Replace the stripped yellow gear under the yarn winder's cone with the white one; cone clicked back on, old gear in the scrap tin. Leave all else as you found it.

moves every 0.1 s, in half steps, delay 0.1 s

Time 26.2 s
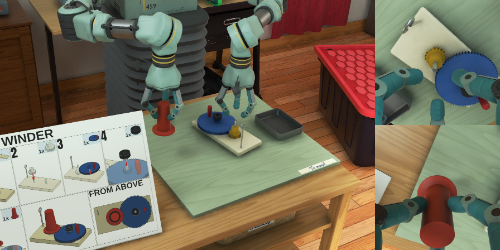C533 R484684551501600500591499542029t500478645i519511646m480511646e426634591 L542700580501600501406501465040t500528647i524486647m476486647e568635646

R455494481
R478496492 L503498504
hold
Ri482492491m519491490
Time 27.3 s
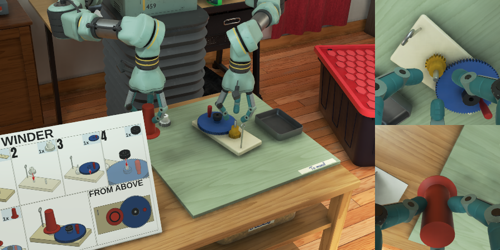C533 R480684549500600500591500542029t500478645i519511646m480512646e423634591 L542700580501600500406501465040t500528647i524486647m476486647e568636646

hold
hold
hold
L501512504
L500530502500500502500
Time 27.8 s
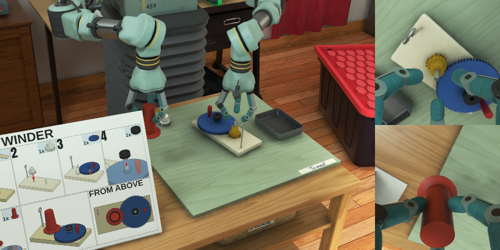C533 R480684550500600500591500542029t500478645i519511646m480512646e423634591 L543701580501600500406501465040t500528647i524486647m476486647e568636646

L500544502
L500548502
L501542504
L501532504
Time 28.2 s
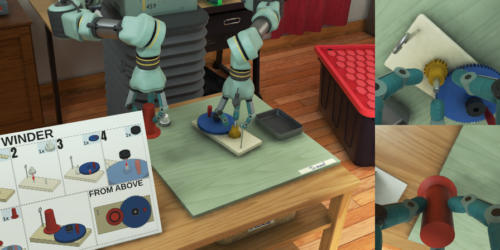C533 R480684550500600500591500542029t500478645i519511646m480512646e423634591 L543709580500600501406500465040t500528647i524486647m476486647e567642646

L501516504
hold
hold
hold
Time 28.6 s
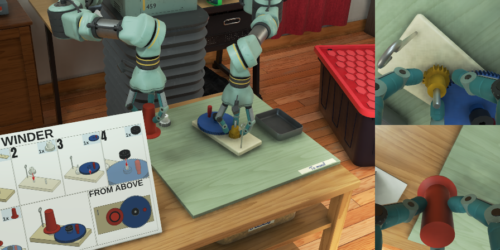C533 R480684550500600500591500542029t500478645i519511646m480512646e423634591 L543712580500600500406500465040t500528647i524486647m476486647e567643646

Lt500492500i492505500m508505500
Lt500488500i489506500m511506500
Lt500488500i489506500m510506500
Lt500497499i495503498m505503498
Lt500495497i491505495m509505495
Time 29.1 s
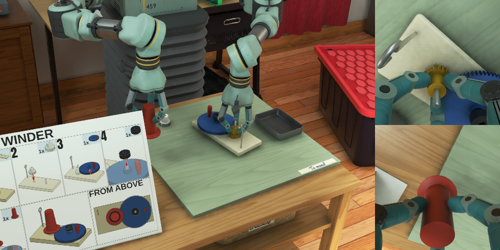C533 R480684550500600500591500542029t500478645i519511646m480512646e423634591 L543712580500600500406500465019t500517647i515491648m485491648e567643646

Lt500491495i487508492m514508492
L501486504i487507493
L501468504
L501448504
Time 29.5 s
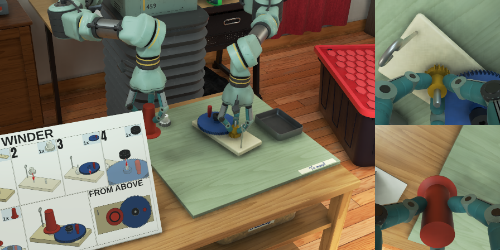C533 R480684550500600500591500542029t500478645i519511646m480512646e423634591 L543710580500600500406500465016t500516645i514492646m486492646e567642646

L501438504
L501432504
L503432505
L522446516
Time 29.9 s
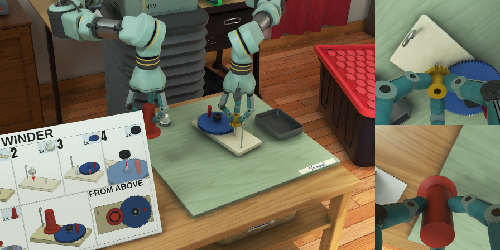C533 R480684550500600500591500542029t500478645i519511646m480512646e423634591 L543699580500600500406500465016t500516645i514492646m486492646e568634646

L550470533
L576494550
L589512557
L594522558
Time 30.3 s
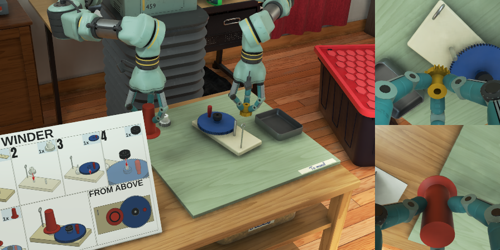C533 R480684550500600500591500542029t500478645i519511646m480512646e423634591 L555696587500600500406500465016t500516645i514492646m486492646e580632653

L591526557e568528555
L587530556e560526555
L582532553e553526550
L568534543
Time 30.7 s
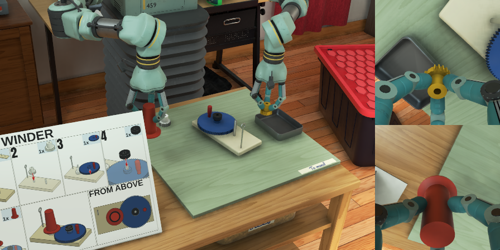C533 R480684550500600500591500542029t500478645i519511646m480512646e423634591 L571702597500600500406500465016t500516645i514492646m486492646e592636664

L547530531
L526522517
L510512510
hold
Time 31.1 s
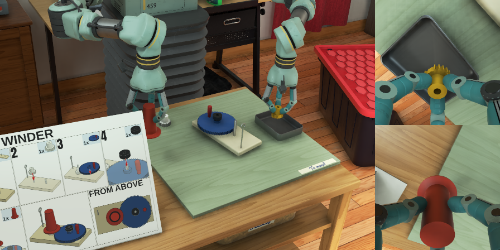C533 R480684550500600500591500542029t500478645i519511646m480512646e423633591 L578707601500600500406500465016t500516645i514492646m486492646e596639668

L498498502
hold
hold
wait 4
L498518500
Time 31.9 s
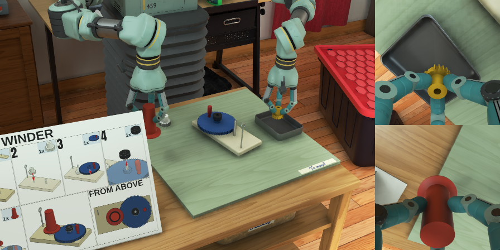C533 R480684550500600500591500542029t500478645i519511646m480512646e423633591 L578707600500600500406500465016t500516645i514492646m486492646e596639668

L498538500
L498548502
L499540504
Rt500511495i481492490m519492490 L500524502
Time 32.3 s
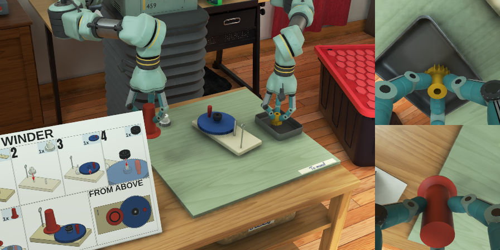C533 R480684550500600500591500542029t500478645i519511646m480512646e423633591 L578715600500600500406500465016t500516645i514492646m486492646e595644668

hold
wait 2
L499498504t500494497i491505495m509506495
Lt500498499i497502498m503502498
Lt500501500i501500500m499500500
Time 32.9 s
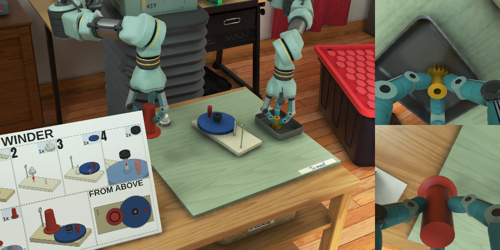C533 R480684550500600500591500542029t500478645i519511645m480512646e423633591 L578716600500600500406500465017t500516646i515492646m485492646e595645668

L498496502t500502500i502499500m498499500
Lt500503500i503498500m498498500
L498490502t500504500i503498500m497498500
L498476502t500506500i505496500m494496500
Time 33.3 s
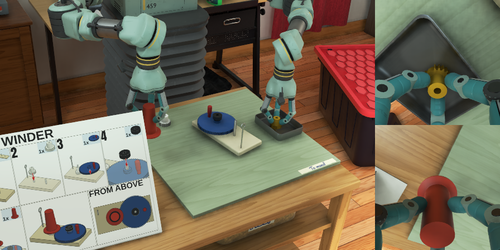C533 R480684550500600500591500542029t500478645i519511645m480512646e423633591 L578716600500600500406500465024t500520646i518490646m483490646e595644668

L496456503i505497500
L484434503t500504501
L464424503
L433432503
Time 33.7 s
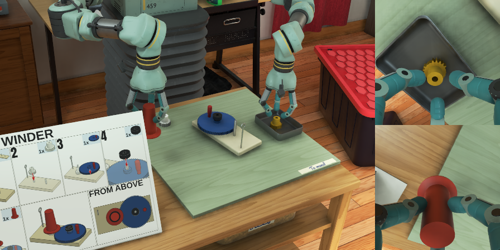C533 R480684550500600500591500542029t500478645i519511645m480512646e423633591 L575706600500600500406500465035t500525646i522487646m478487646e596638668

L407452505
L391474506500502500500
L387486505
L387494507
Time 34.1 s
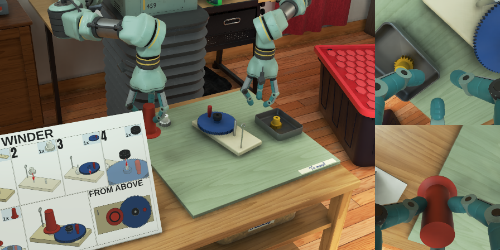C533 R480684550500600500591500542029t500478645i519511645m480512646e423633591 L557700601500600500406500465035t500526647i522487646m478487646e591635663

L387496507
L387498507e448514455
L387498505e441514453
L387498505e437514454
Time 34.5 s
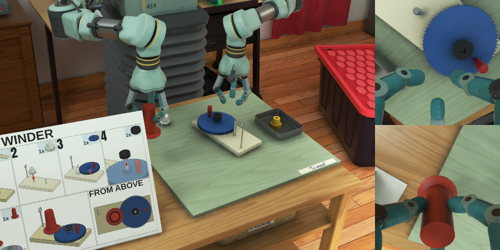C533 R480684550500600500591500542029t500478645i519511645m480512646e423634591 L535700602500600500406500465035t500526647i522487646m478487646e582636655

L387494505e434508454
L387496507e430510455
L387496507498500500500
L389502506
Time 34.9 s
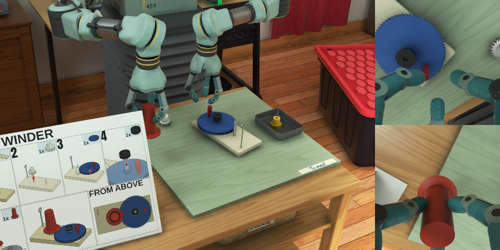C533 R480684550500600500591500542029t500478645i519511645m480512646e423634591 L514699602500600500406500465035t500526647i522487646m478487646e569637647

L391506506
L397518507
L411528506
L438536505
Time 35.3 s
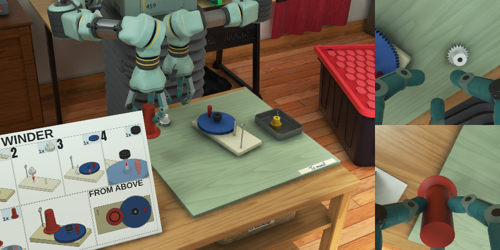C533 R480684550500600500591500542029t500478645i519511645m480512646e423634591 L495703603500600500406500465035t500526647i522487646m478487646e554640641

L466536503
L486526503
hold
L501500504
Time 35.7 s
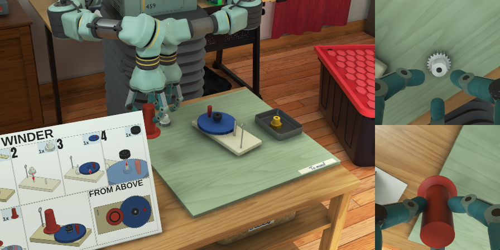C533 R480684550500600500591500542029t500478645i519511645m480512646e423634591 L490708603500600500406500465035t500526647i522487646m478487646e550644640

hold
hold
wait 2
L503498504
L505498503
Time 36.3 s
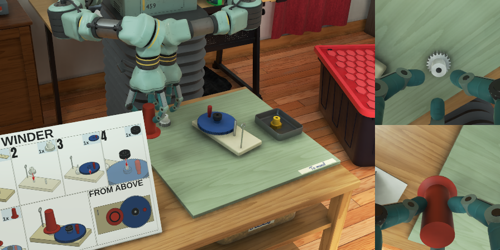C533 R480684550500600500591500542029t500478645i519511645m480512646e423634591 L490708603500600499406500465035t500526647i522487646m478487646e550644640

hold
hold
Rt500510496m520492490
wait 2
L495504495500492500500
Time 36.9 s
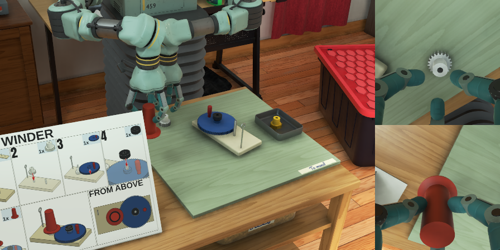C533 R480684550500600500591500542029t500478645i519511645m480512646e423634591 L491708603500600499406500465035t500526647i522487646m478487646e551644640

L492514489500486500500
L492530489500480500500
L495538497500478500500
L498536502500482500500e490540502
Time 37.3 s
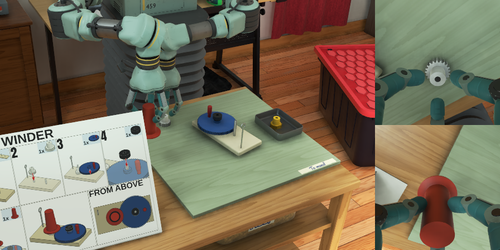C533 R480684550500600500591500542029t500478645i519511645m480512646e423634591 L489713601500600500411500455035t500526647i522487646m478487646e548647639

L501526504500490500500
L501514504500496500500
hold
hold
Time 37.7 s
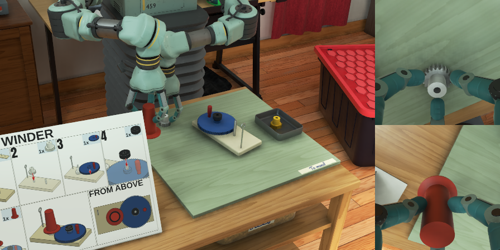C533 R480684550500600500591500542029t500478645i519511645m480512646e423633591 L489717601500600500413500451035t500526647i522487646m478487646e548651640

hold
Lt500496500i497501500m503502500
Lt500488500i490505500m510506500
hold
Lt500497499i497502499m504502499
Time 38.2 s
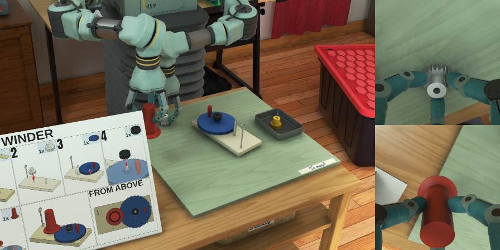C533 R480684550500600500591500542029t500478645i519511645m480512646e423633591 L489717601500600500413500451019t500516647i516491647m484491647e548651640

Lt500495497i493504496m508504496
Lt500490495i488507493m512507493
L502494502t500489495i487507493m513507493
L510480498i488507494m512507494
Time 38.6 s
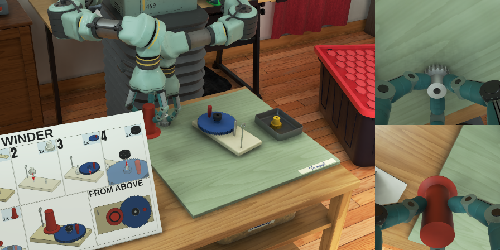C533 R480684550500600500591500542029t500478645i519511645m480512646e423633591 L489717601500600500413500451016t500515646i515491645m486492646e548651640

L521462494t500491496
L550452484500504500500
L576452474500506500500
L597456466500508500500
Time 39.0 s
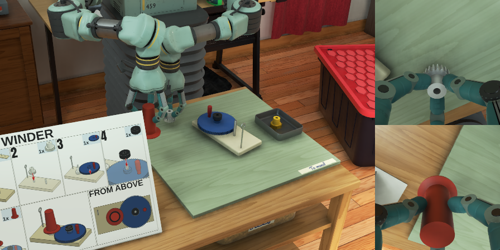C533 R480684550500600500591500542029t500478645i519511645m480512646e423633591 L497710598500600500412500453016t500515646i514492645m486492646e553645640

L603458463500508500500
L607460462500510500500
L607462462500510500500
L607462462500510500500
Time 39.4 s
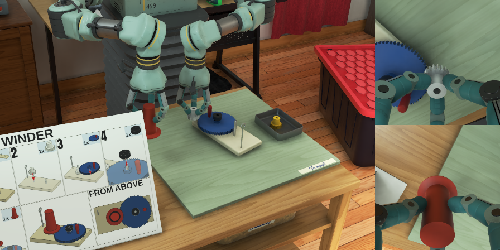C533 R480684550500600500591500542029t500478645i519511645m480512646e423633591 L516703590500600500409500458016t500515646i514492645m486492646e562639643

L605462462498508500500
L603466463498508500500m511508494
L597470466500508500500
L578482474500506498500
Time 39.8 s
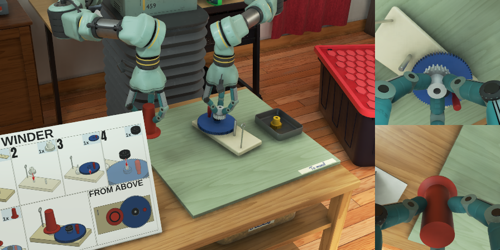C533 R480684550500600500591500542029t500478645i519511645m480512646e423634591 L537697582500600500407500464016t500515646i514492645m486492646e567634646

L558492482
L531498492
hold
L503498504
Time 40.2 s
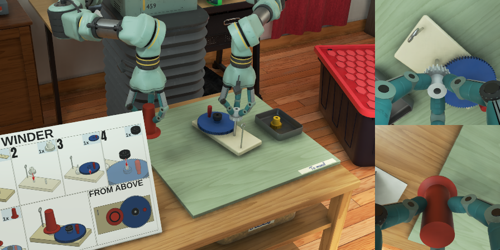C533 R480684550500600500591500542029t500478645i519511645m480512646e423634591 L543696579501600500407500464016t500515646i514492645m486492646e568633646

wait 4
L499498504
hold
Li490507495
hold
hold
L501498506500502502500
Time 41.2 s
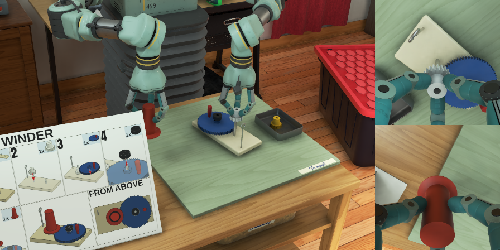C533 R480684550500600500591500542029t500478645i519511645m480512646e423634591 L543697580501600500407501464016t500515646i515492646m486492646e568633646

L501500506501502504500
L502504508501500504500
L501508506
L501510504500500502500
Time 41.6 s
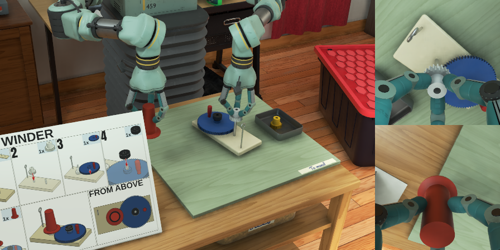C533 R480684550500600500591500542029t500478645i519511645m480512646e423634591 L543697580499600501406499465016t500515646i515492646m486492646e568634646

L501510504
L499510504
L501510504
L501508504
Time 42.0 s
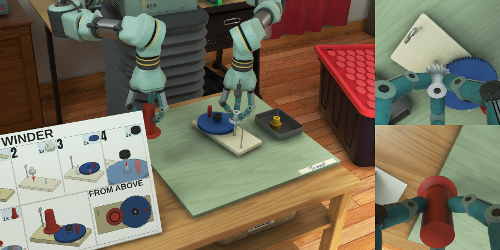C533 R480684550500600500591500542029t500478645i519511645m480512646e423634591 L543700580498600501406499465016t500515646i515492646m486492646e568635646

hold
hold
hold
L501516504500496500500
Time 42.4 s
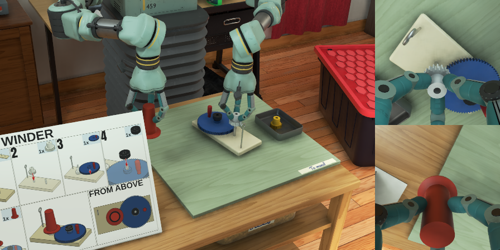C533 R480684550500600500591500542029t500478645i519511645m480512646e423634591 L543701580498600501406499465016t500515646i515492646m486492646e568636646

L501534504500494500500
L501546504500492500500e491544498
L501544504498494500500
L501538504
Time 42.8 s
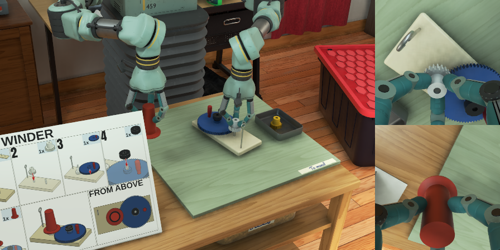C533 R480684550500600500591500542029t500478645i519511645m480512646e423634591 L543708580498600501408499461016t500515646i515492646m486492646e568642646

L501528504
L499514504
Lt500490495i489507494m510508494
hold
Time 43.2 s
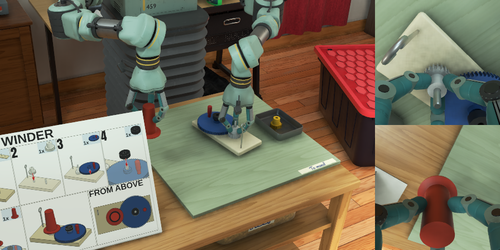C533 R480684550500600500591500542029t500478645i519511645m480512646e423634591 L543712580498600500408498461016t500516646i515492646m486492646e568644646

L501498504
hold
Lt500493497i492506496m508506496
Lt500498499i497502499m503502499
R503498505 L501500504t500501500i501500500m499500500
R519498512 Lt500502500i502499500m498499500
R539500523500498500500 L501498504t500503500i503498500m497498500
R564500534 Lt500504500i503498500m496498500
R582502542 L501490504t500507500i506496500m494496500
